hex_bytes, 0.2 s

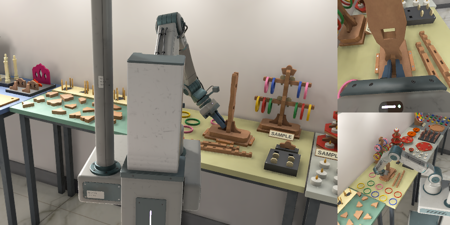R 271 634 1523, 67 68 -29, -40 0 -92, 10. Base. Camera 692, 1 36 93, 100 -4 0

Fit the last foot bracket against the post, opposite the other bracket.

80D7FF7F5800800800FF2800800800
